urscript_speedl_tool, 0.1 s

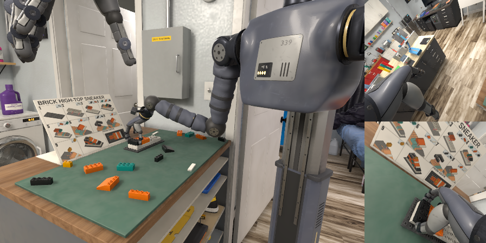R -237 314 1000, 0 100 -1, -86 0 52, 60, tips 15 8 124, 24 83 126, 6 83 125, -10 41 60, -21 40 55. L -125 -26 275, 0 100 0, 84 0 55, 96, tips 15 12 123, 21 -106 124, 4 -106 125, -13 -107 122, -28 -104 102. Base. Camera 371, 0 21 98, 100 -2 0

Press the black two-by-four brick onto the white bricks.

speedl(in_tool([0.006, -0.002, 0.002, 0.01, 0.04, 0.03]), a=5) # right
rq_move(135) # right
set_thumb([-0.001, -0.031, 0.000]) # right
set_index([0.000, 0.009, 0.001]) # right
set_middle([0.000, 0.013, 0.003]) # right
set_ring([0.000, 0.000, 0.000]) # right
set_little([0.000, 0.000, 0.000]) # right
speedl(in_tool([0.000, 0.000, 0.000, 0.00, 0.00, 0.00]), a=5) # left
rq_move(0) # left
set_thumb([0.000, 0.000, 0.000]) # left
set_index([0.000, 0.000, 0.000]) # left
set_middle([0.000, 0.000, 0.000]) # left
set_ring([0.000, 0.000, 0.000]) # left
set_little([0.000, 0.000, 0.000]) # left
set_base([0.000, 0.000, 0.00])
